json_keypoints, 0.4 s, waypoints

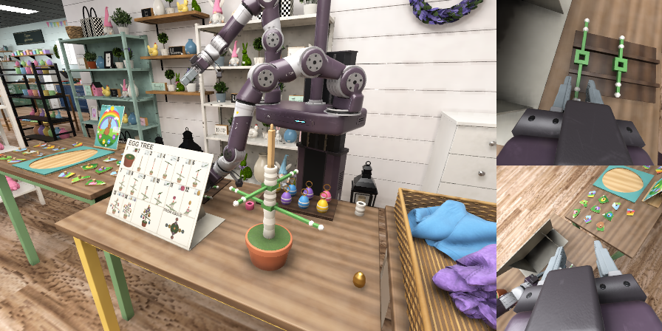R 354 -418 1224, 68 -30 -66, -41 -91 0, 56. L 455 -160 818, 24 -59 -77, -92 -38 1, 31. Base. Camera 934 618 1269, -63 -68 -36, -73 68 -1
{"right": {"points": [272.4, -381.0, 1304.0, 369.7, -382.8, 1224.2, 338.9, -452.4, 1224.4]}, "left": {"points": [426.4, -89.0, 910.3, 431.3, -169.8, 818.1, 478.1, -150.4, 817.5]}, "base": [0.0, 0.0, 0.000]}

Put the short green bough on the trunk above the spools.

{"right": {"points": [272.5, -381.2, 1303.7, 369.9, -383.1, 1223.9, 339.1, -452.6, 1224.2]}, "left": {"points": [434.2, -112.0, 880.3, 440.9, -192.5, 788.0, 487.4, -172.7, 788.0]}, "base": [0.1, 0.1, 0.000]}
